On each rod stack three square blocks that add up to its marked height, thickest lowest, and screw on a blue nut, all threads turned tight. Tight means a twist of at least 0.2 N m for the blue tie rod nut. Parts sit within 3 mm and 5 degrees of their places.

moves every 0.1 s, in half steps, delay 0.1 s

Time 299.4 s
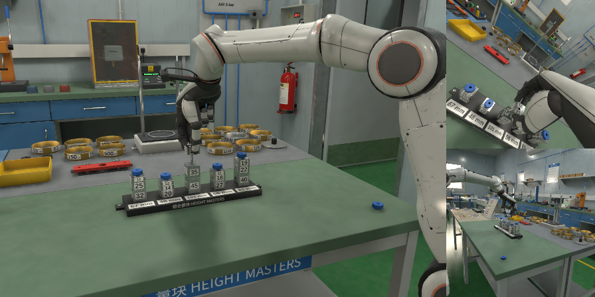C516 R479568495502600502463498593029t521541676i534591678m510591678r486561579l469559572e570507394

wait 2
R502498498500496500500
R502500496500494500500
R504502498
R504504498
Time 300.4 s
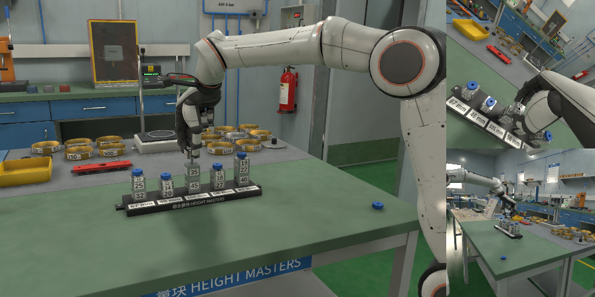C516 R479571495501600502461498592029t521541676i534591678m510591678r486561579l469559572e570507393

R502514498
R502520500t501521494i498490497m499489496
R502518500t500507498i499497499m500496499
R504512498t500499500i500501500m500501500
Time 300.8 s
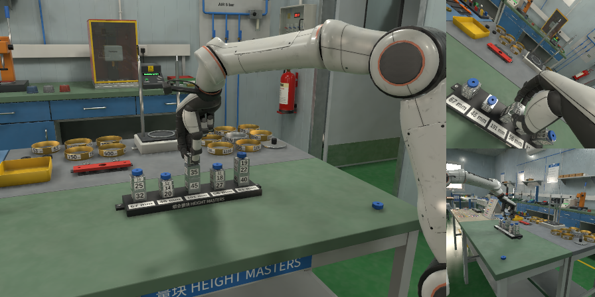C516 R479576495501600502461498592030t521540676i533592678m509591678r486561579l469559572e570507394

R504504498500500500500t500499500m500501500
Rt500499500i500502500m500502500
Rt500498500i500502500m500502500
Rt500494500i500506500m500507500r500499502l500499502
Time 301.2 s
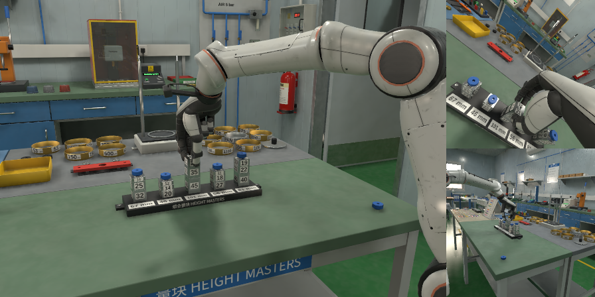C516 R479576495501600502461498592034t521538676i534594678m510593678r486561579l469559572e570507394

Rt500492500i500507500m500509499
Rt500494500i500506500r500497508l501497507
Rt500498501r500498506l501499504
R502494498m499500500l501498508
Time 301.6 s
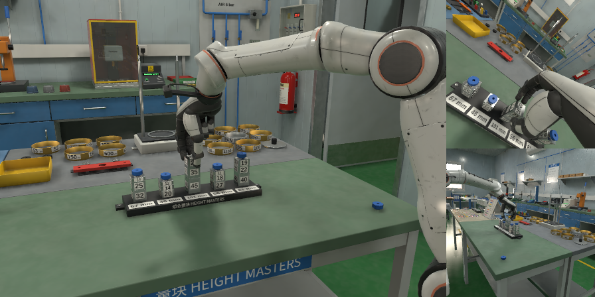C516 R479577495501600502461498592050t521531676i534601678m510602677r486558585l469557577e570507394

R502486498r500500503
R504472498l501499505
R514456499500498500500r500500503
R528446496r500500503l501500502
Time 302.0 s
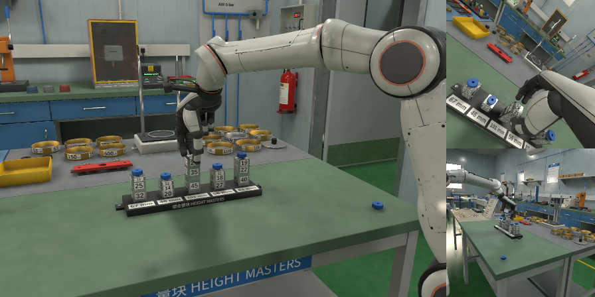C516 R480572494501600502460499592049t521531677i534602678m509602677r486558590l470555584e571507393

R553448494500494500500r500500503
R575462489500490500500r500500503
R593478487498490502500r500499502
R605490485498490502500
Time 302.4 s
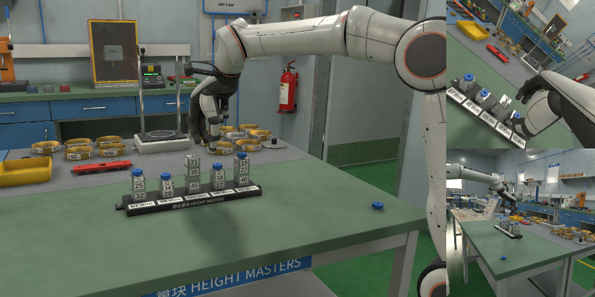C516 R494564492501600502455498589049t521531677i534602678m509602677r486558593l470555585e581503386

R611496486498488500500
R609498486498488500500
R609498486498488498500
R609498486498488498500t500504499i500498500m500498500
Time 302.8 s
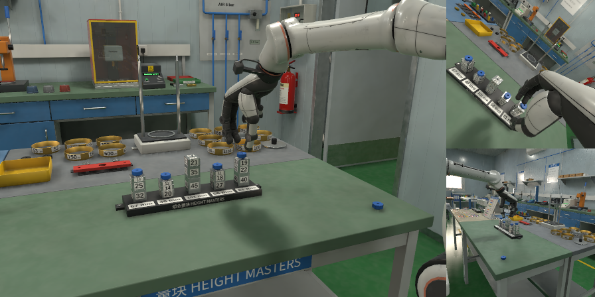C516 R518563489500600502447498585049t521531677i534602678m509602677r486557594l470555585e592501374

R607498486498488500500t500506499i500496500m500496500
R611498486498488500500t500505500
R611498486498488498500t500499500i500500501m500500501
R609498488496488498500t501507498i499497499m500497499r500500498l500500498
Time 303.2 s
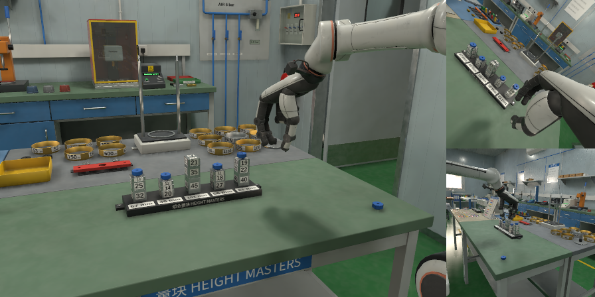C516 R539563486499600502440498580041t521536676i534598678m509598677r486557594l470555585e596501365

R607498488496490498500t500501500i500498500m500498500r499500500l500500499
R609500488498490498500t501507499i500496499m500496499r500500499
R609500486498488498500t501515497i499492499m500493498r500501497l501501497
R609502486496488498500t500498501i500500501m500500501r500500501l501500501
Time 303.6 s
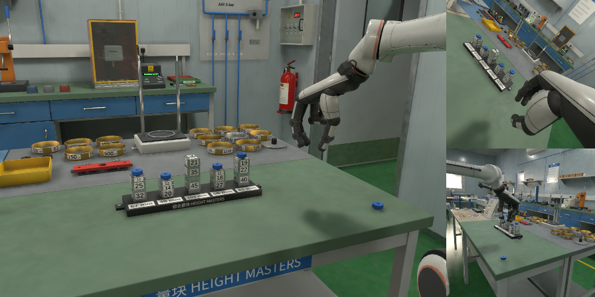C516 R565563483499600502432498574028t522544675i533593677m509594677r486557592l470556583e594502358

R609514488496488498500
R603530487496488498500i501504501
R599548489496490498500
R593564489496490498500
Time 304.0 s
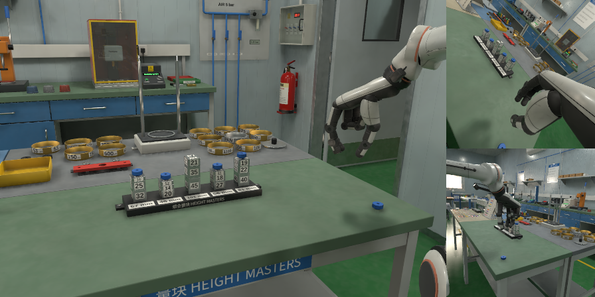C516 R587569480499600502426498567037t521538677i534596678m509596678r486557594l470555585e591502361

R579580490496490498500t500499500
R567588491496492496500
R549586493
R532580496498498498500
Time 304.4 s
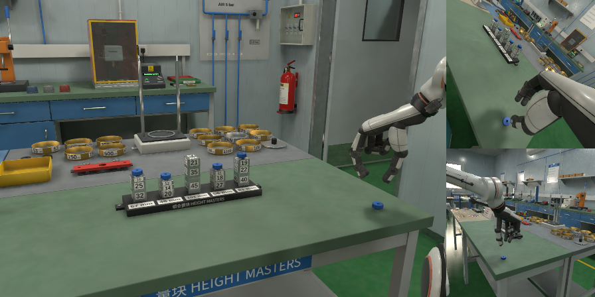C516 R602587478499600501422499563038t521537677i534596678m509596678r486557594l470555585e592501368

R516560497498498498500
R506536498
R500514500
hold
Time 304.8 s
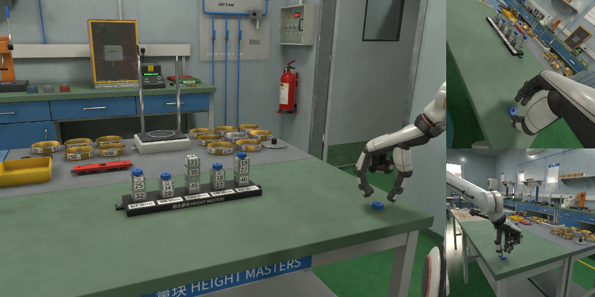C516 R604596478500600500422500562038t521537677i534596678m509596678r486557594l470555585e594501372

hold
hold
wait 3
R498502500
hold
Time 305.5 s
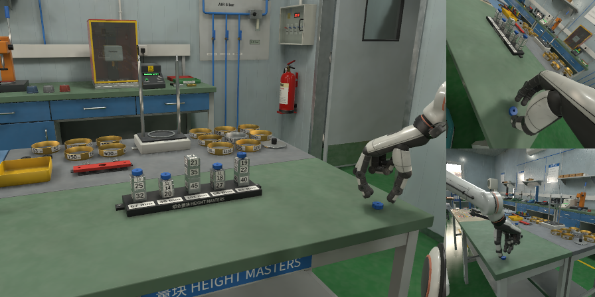C516 R604596478500600500422500562038t521537677i534596678m509596678r486557594l470555585e594501372

R498500500
hold
hold
R500504498
R500510498
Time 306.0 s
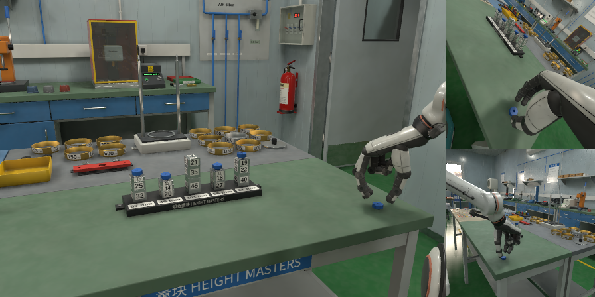C516 R604597478500600500422500562038t521537677i534596678m509596678r486557594l470555585e594501372

R500520496
R500524496
R500520498
R500512500
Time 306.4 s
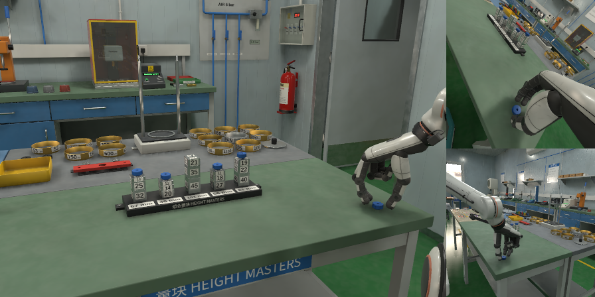C516 R604601477500600500422500562038t521537677i534596678m509596678r486557594l470555585e594501373

R500506500
hold
hold
Rt500503500i500496500m500497500
R500500498t500509500i500491500m500491500
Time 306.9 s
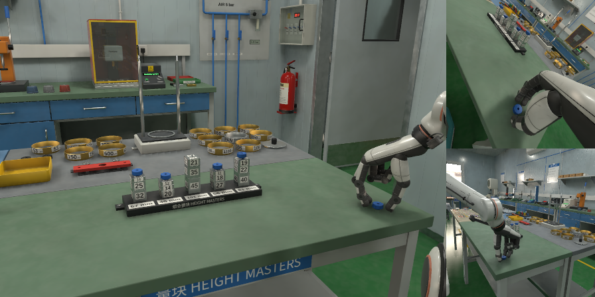C516 R604602477500600500422500562037t521537677i534595678m509595678r486557594l470555585e595501373

Rt500506500i500495500m500495500
Rt500508498i499496498m500496498r500500498l500500498
Rt501514496i499493498m500494497r500500496l500500496
Rt501517495i499491498m500491497r500500496l501500496
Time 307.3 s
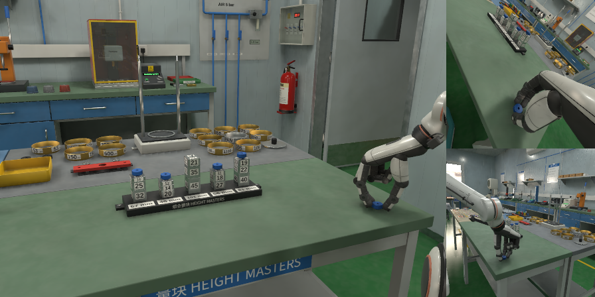C516 R604602477500600500422500562020t521547675i533588677m509588677r486557592l470555583e594501373

R500500500r500500496l501501496
Rr500500496l501501496
Rr500501496
Ri499493498r500501496l501501497
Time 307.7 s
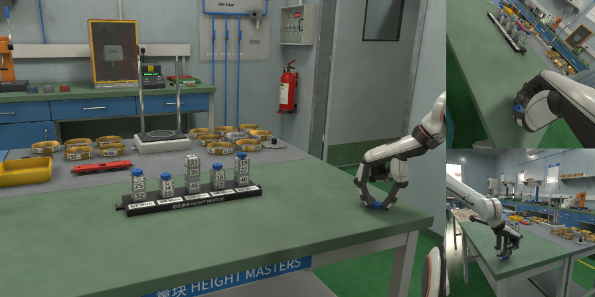C516 R604602477500600500422500562017t521548675i534586678m509587677r486557586l470556578e594501373

Rr500501496l500501497
hold
Rr499501497l500501497
hold
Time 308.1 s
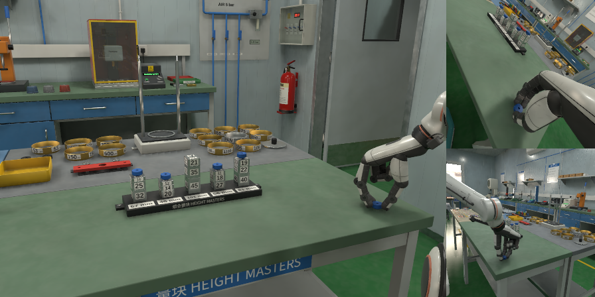C516 R604602477500600500422500562017t521548675i534586678m509587677r486558582l470558575e594501373

Rr499502498l500501498
hold
R500494500
R498486500t502514497r500502498l500501499
R490478501
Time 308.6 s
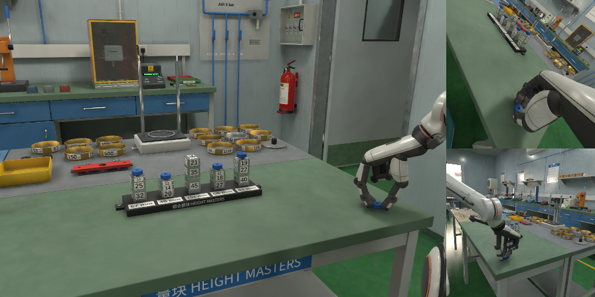C516 R604602477500600500422500562017t521548675i534586678m509587677r485560580l469559573e594501373

R478472502
R458456505
R439438508
R429428509
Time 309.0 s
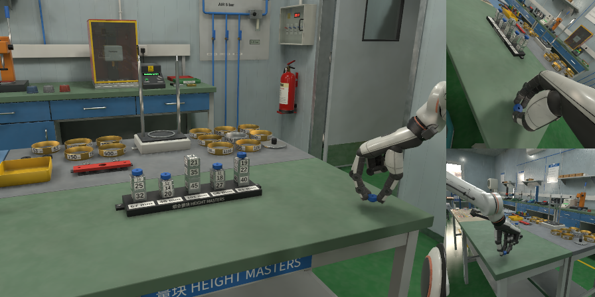C516 R599596478500600500422500562017t522548676i534586678m509587677r486561579l469560572e593501370

R427424509
R425424509
R423426509
R421434510
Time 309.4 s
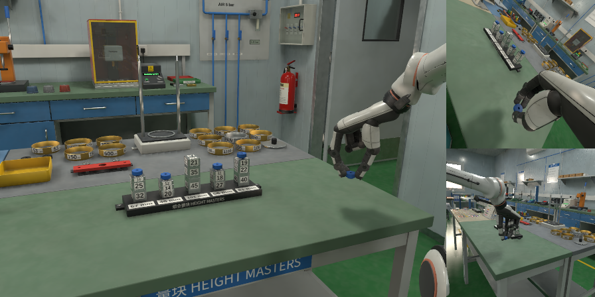C516 R583580480501600500422501563017t522548676i534586678m509587677r486561579l469560572e592501364

R413440512
R407456511
R403472513
R401488513
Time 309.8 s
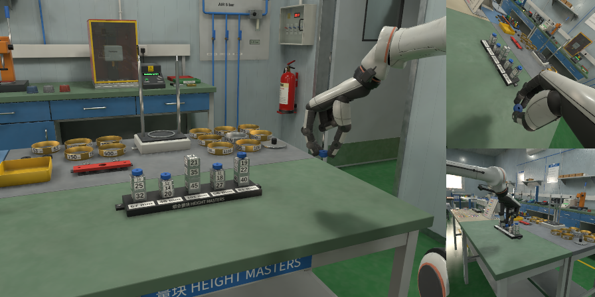C516 R561566483501600499422501563017t522548676i534586678m509587677r486561579l469560572e594501365

R401496513
R397500513
R399502513502500502500
R399502513
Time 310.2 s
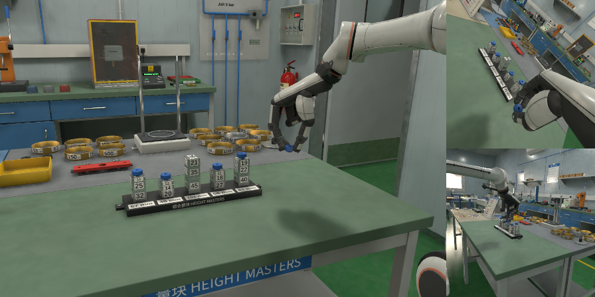C516 R539565486501600499422501563017t522548676i534586678m509587677r486561579l469560572e593501372

R401500513
R399500513
R399502513
R401502513
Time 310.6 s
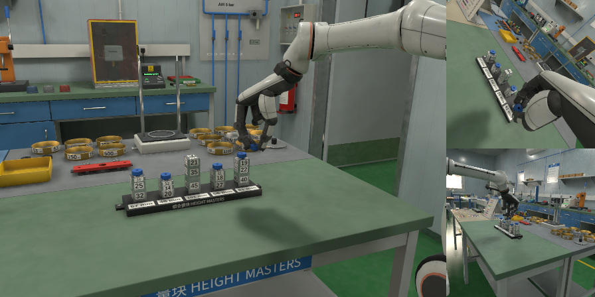C516 R516565489501600499422501563017t522548676i534586678m509587677r486561579l469560572e588502382

R399500513
R403500513t502514495i498492497
R405502513
R413504512
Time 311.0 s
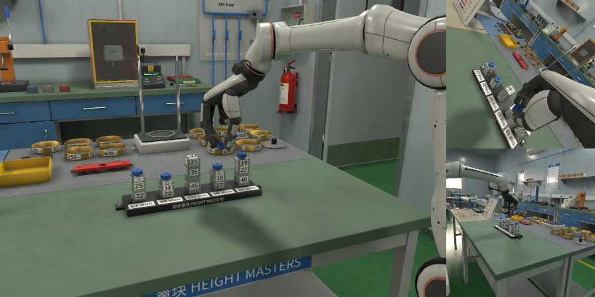C516 R494565492501600499422501563017t522548676i534586678m509587677r486561579l469560572e579505392

R429506509
R453508507
R474510504
R492508503
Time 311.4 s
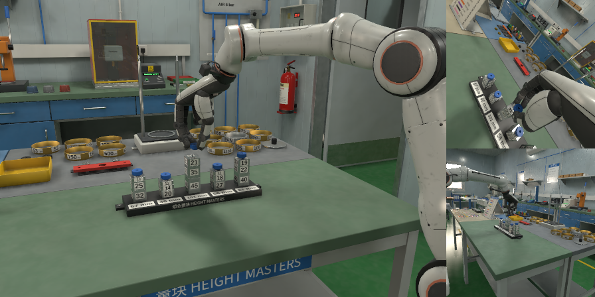C516 R480566494501600500422501563017t522548676i533586677m509587677r486561579l469560572e573507397

R500504502
hold
hold
hold
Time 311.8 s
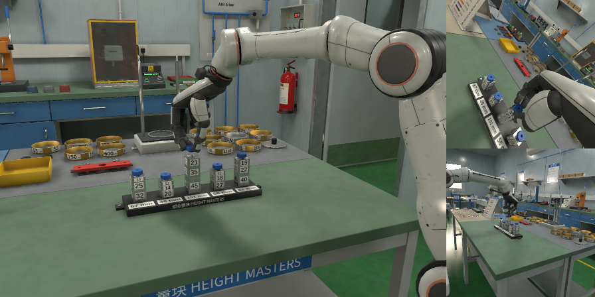C516 R479568495500600500422500563017t522548676i533586677m509587677r486561579l469560572e572508398

hold
R504498498
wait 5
R504496496
hold
hold
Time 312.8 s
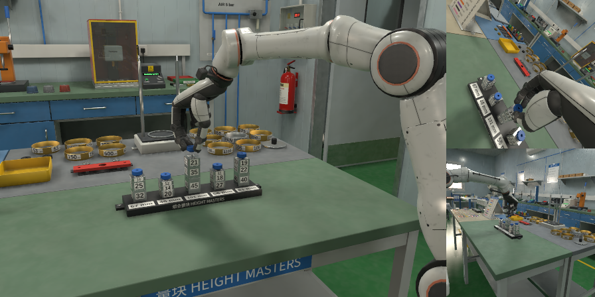C516 R479568494500600500422500563017t522548676i533586677m509587677r486561579l469560572e573508397

hold
R504500498
R504500496502500502500
R504500494504500502500
R504500494506500502500
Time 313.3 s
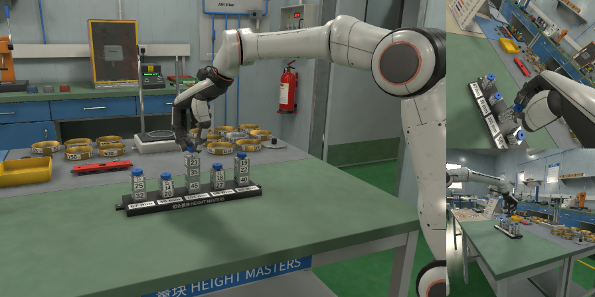C516 R479568494499600500422499563017t522548676i533586677m509587677r486561579l469560572e573507397

hold
hold
hold
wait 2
R502498500500500502500
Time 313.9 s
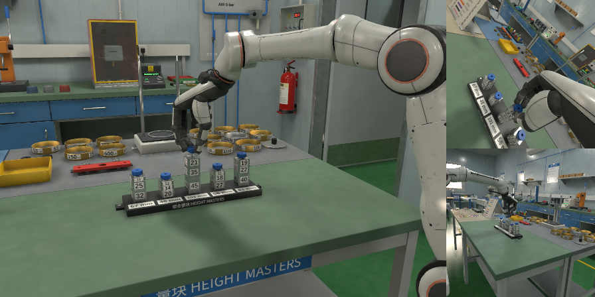C516 R480569494498600503422497562017t522548676i533586677m509587677r486561579l469560572e574506395

R502500500
R502500500
R500500500
R500504500
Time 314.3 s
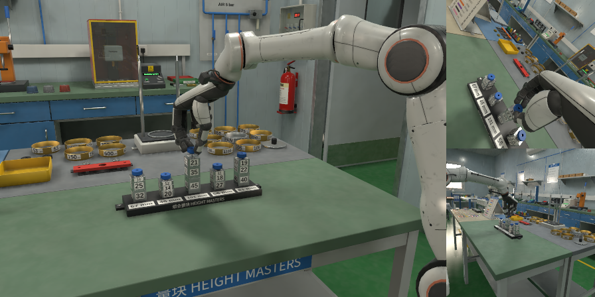C516 R479569494498600503422496562017t522548676i533586677m509587677r486561579l469560572e574506395

R502506498
R502508498
R502506498500502502500
R502504500500518502500
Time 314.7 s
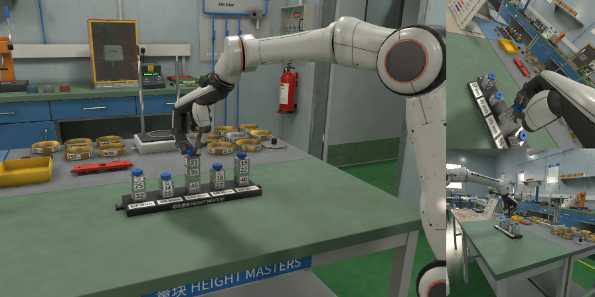C516 R479571494497600503422496563017t522547676i533586677m509586677r486561579l469560572e574507395

R502502500500534500500
R502502498500546500500
R502502498500554500500
R502502500500548500500
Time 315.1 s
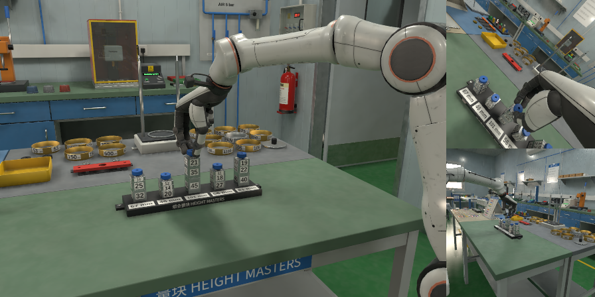C516 R479571494497600503446496584017t522548676i533586677m509586677r486561579l469560572e574506392

R504502500500540500500
R504502500500524498500
hold
R504502500500502498500
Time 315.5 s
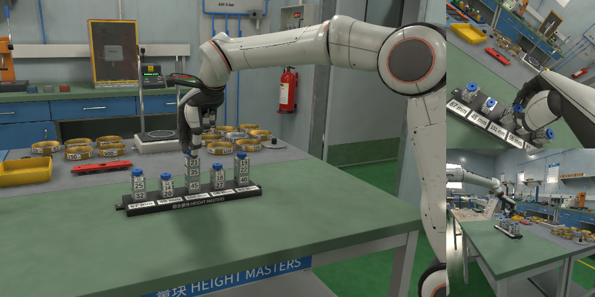C516 R479571494497600503463496593017t522548676i533586677m509586677r486561579l469560572e573506392

hold
Rt502511497i499493498m500495498
Rt501505499i500497499m500498499
Rt500499500i500501500m500501500
Rm500501500
Rt500499500i499502500m500502500
Rm500501500
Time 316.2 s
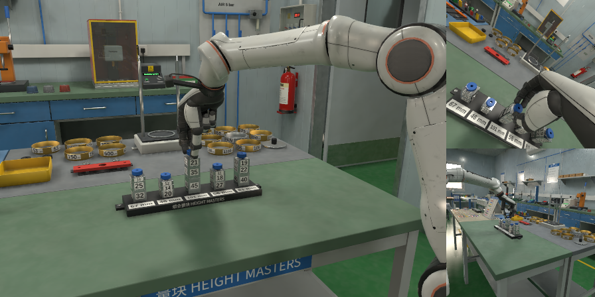C516 R479571494497600503464496593021t522546676i534588677m509588677r486561579l469560572e572506392

R504498500
R521496510498500498500
R540494523494500496500
R526496528494500496500
